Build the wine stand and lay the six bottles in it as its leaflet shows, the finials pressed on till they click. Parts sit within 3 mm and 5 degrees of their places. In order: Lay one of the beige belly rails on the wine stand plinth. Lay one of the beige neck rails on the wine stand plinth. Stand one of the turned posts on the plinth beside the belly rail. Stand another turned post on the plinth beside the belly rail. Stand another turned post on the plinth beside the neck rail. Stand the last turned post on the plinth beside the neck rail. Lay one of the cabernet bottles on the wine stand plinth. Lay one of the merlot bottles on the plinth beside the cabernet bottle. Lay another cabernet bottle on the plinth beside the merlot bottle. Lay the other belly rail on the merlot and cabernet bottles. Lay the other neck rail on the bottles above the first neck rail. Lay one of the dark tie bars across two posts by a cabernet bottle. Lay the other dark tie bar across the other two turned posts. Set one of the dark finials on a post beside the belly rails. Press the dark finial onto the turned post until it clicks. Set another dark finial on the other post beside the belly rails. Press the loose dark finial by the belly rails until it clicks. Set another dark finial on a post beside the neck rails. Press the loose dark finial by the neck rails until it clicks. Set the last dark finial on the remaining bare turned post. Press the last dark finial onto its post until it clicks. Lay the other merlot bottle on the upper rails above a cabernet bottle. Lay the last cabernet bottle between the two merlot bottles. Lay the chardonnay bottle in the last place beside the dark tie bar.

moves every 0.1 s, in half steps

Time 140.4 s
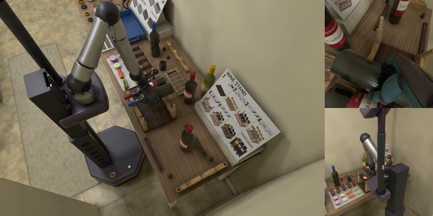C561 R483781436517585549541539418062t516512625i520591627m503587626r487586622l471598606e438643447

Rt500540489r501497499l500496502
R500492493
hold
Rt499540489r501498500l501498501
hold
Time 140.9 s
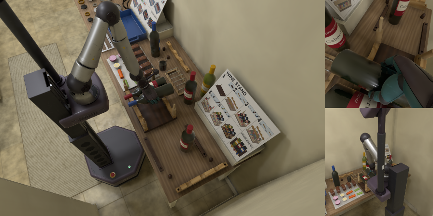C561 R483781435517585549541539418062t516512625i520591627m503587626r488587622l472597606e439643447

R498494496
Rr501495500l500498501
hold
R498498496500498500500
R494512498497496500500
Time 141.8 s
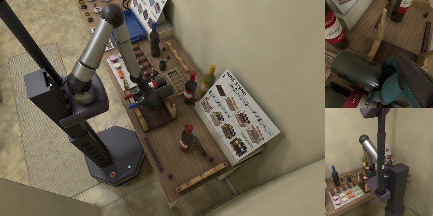C561 R482787436515586548543538418062t516512625i520591627m503587626r488587622l472598606e443648450

R495528496
R496520495
R498512496
hold
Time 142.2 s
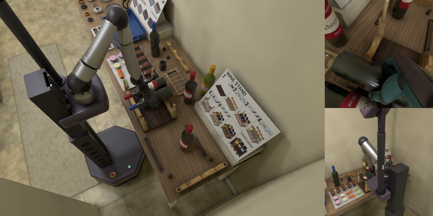C561 R482792436515587548543538418062t516512625i520591627m503587626r488587622l472598606e446653452

Rt498540489m502481497r500497500l500499501
hold
hold
R498494496
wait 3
R498492496500500500500
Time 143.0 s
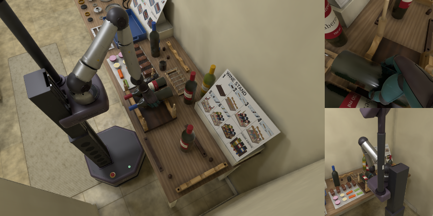C561 R482792436515587548543538418062t516512625i520591627m504587626r487587622l472599605e446653452

hold
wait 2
R500500497t498531494i500490501m501486498
Rt499511499i500497501m500495500r500499500l500499500
Rt500499500i500501500m500501500r500501500l500501500
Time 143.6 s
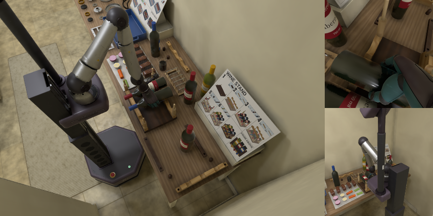C561 R482792435514587548543538418065t516510625i520593627m503587626r487587622l472598606e446653452

R498498499t500498500i500503500m500504500r500504500l500503499
Rt500496500i500504500m500506500r500506500l500504498
Rt500487499i501507498m500507500r500505500l500505497
Rt500490499i501508497m500502499r500502500l499503498
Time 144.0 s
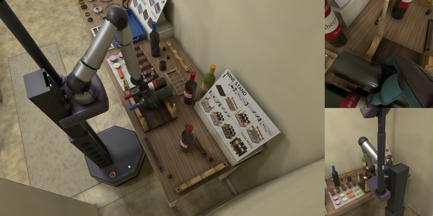C561 R482792435515587548543538418081t515501624i521598626m503595626r487593622l473602604e446653452

Rt500496500i501510497m501499500l499500500
Ri501511496l500497502
Rt499501500i500505498m500499500l500497502
Ri500499501
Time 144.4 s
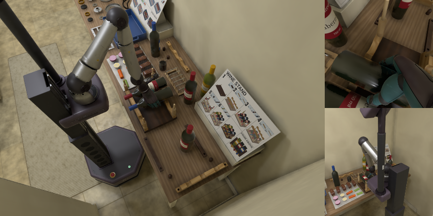C561 R482792436514587548543538418082t515501625i521605625m504593625r487593622l473599605e446653452

Ri500496501
Ri500496501
Rt500503500i500495500m500496500r500497500l499499501
Rt500505500i500494500m500495500r500496500
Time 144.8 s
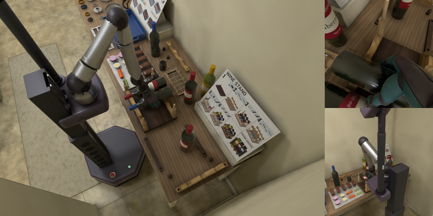C561 R482792435514587548543538418076t515503624i521598625m504590625r487591622l472598606e446653452

Rm500495500r500496500
Rt500504500i500495500m501500500r500496500l500501499
Rt500504500i500495500m500501500r500496500l500502499
Rt500504500i500495500r500495500l500503498
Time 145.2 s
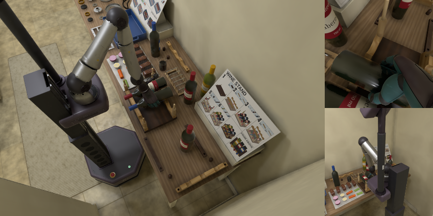C561 R482792436514587548543538418068t515508624i521592625m504590625r487587622l472599605e446653452

Rt500504500i500495500r500501500
Rt500504500i500500501r500501500l500504498
Rt501511500i500494501m500497500r500499500l500487505
Rt502527496i500484500m500492499r500497500l500494503
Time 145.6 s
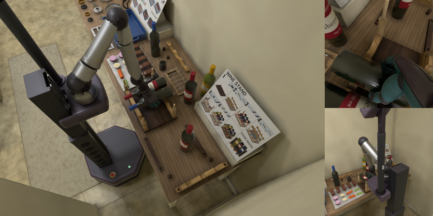C561 R482792436514587548543538418064t515511625i521591626m504590625r487588622l472595607e446653452

Rt503540490i499474498m500487499r500494500l500502499
Rt503541489r500494499l500492503
Rt503542488i499474497m501487498r500494499l500489504
Rr501494500
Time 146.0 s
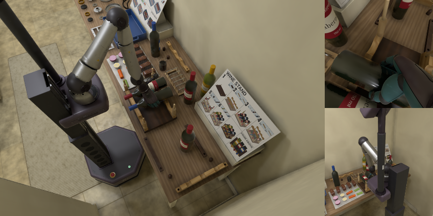C561 R482792435514587548544538418062t515511625i520589626m504587625r487586621l472593608e446653452

Rr501493500l500494502
Rt503544487
hold
R498492499
R498478499501502498500
R500462500
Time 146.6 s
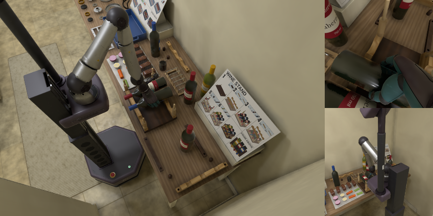C561 R482791436514587548544538419062t515511625i520589625m504587625r487586622l472593608e446653452

R500448500
R498440496
R498456493i500474498l501497501
hold
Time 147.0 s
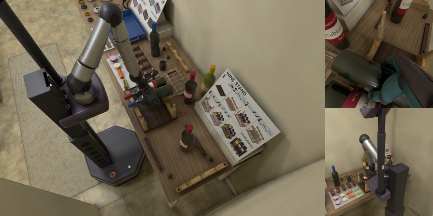C561 R482784436515586548544538418062t516512625i520590625m504587625r487585622l471592608e441646449

hold
R500492497
Rt500543487l502497501
hold
R500502497498496499500
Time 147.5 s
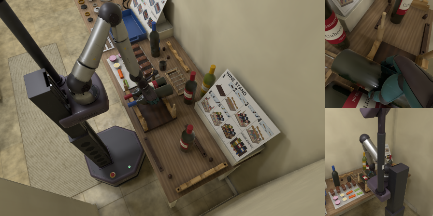C561 R482784436515586548544538418062t516512625i520590625m504587625r487585622l472593608e440645449

R501516498497492500500
R501528498497492500500l502498501
R501532498
R500530497t500543487i501474498l501503499
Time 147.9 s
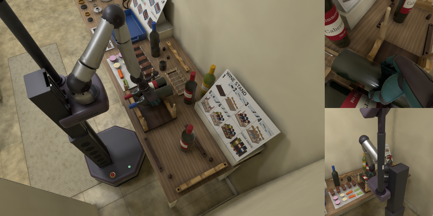C561 R482788436513587548547537420062t516512625i520590625m504587625r487585622l472595607e444649450

R498524496
R498512496
R498504496
R498498496500498500500
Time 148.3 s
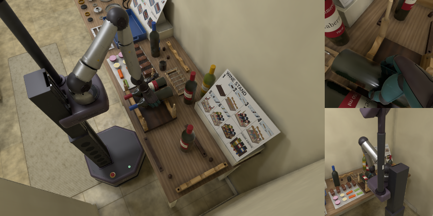C561 R482792436513587547546537419062t516512625i521590625m504588625r488586622l473597606e446653452

R500496497
hold
hold
R498494496500500500500t499542488m500488499r500494499l501501500
hold
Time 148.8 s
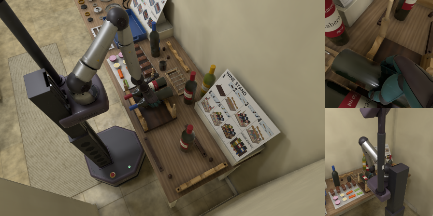C561 R482792436512587547546537419062t516512625i521590625m504588625r487586622l473597606e446653452

hold
R498494496t499542487r501494500l499500500
R500500497t498530493i500482499m501491499r501496500l499500500
Rt499509499i500495500m500497500r500499500l501500500
Rt500499500i500501500m500501500r500501500l501501499
Rt500497500i500503500m500504500r500504500l500503499
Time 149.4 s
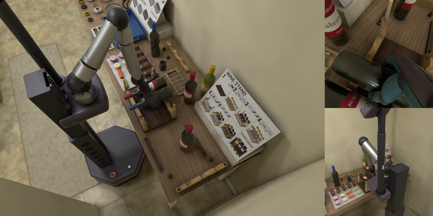C561 R482792436513587547546537419065t516510625i521591625m503589626r487587622l473598606e446653452

Rt500495500i500505500m500505500r500506500l500504498
Rt500486499i500510500m500509500r500508500l500505498
Rt500490499i500506500m500504500r500503500l500503498
Rt499496500i500499500m501498500l499500500
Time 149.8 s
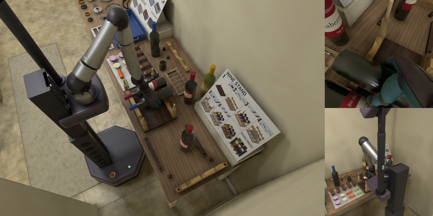C561 R483792436512587547546537419083t516501624i521601625m503597626r487594622l473602603e447653452

Rt499500500i500493500l499498501
Ri500493500l499497502
Ri500496500l500496502
Rl500497502
hold
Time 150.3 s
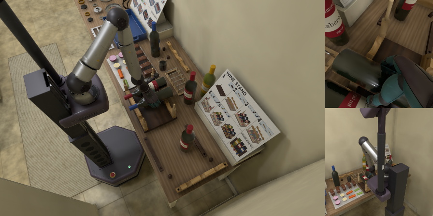C561 R482792436512587547546537420076t515501624i521593625m504593626r487593622l472596607e447653451

Rl500498501
Rl500497501
Rl500498501
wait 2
R497480500
R497460500
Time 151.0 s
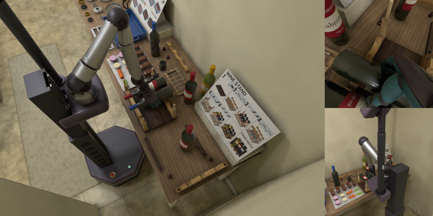C561 R482792436512587547547537420077t515501624i521593626m504593626r487593622l472595607e446653451

R498436499
R498420496501498498500
R501406478502496494500i500496500m500496499r500498500
R501402454504494488500i500496500
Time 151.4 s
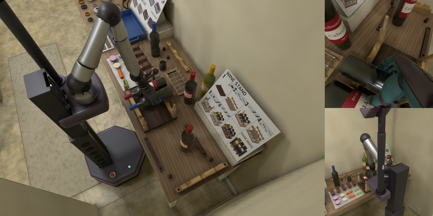C561 R482780435512587548548537420077t515501624i521593625m504593625r487594622l472594608e439642446

R508416414509492481500i500499500l500501500
R512434382510490475500i500501500e517450361
R514454362512488469500m500501500e542474350
R514468355514486468500e554496348
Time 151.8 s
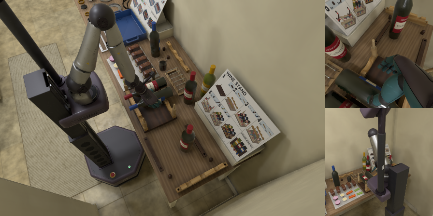C561 R485768419520583553556534425076t515501624i521592625m504592625r487593622l473593608e439632426

R513478353515484466500e560514346
R511486352515484466500e560530346
R511492349515486469500e556544348
R509496348515486469500e548554349
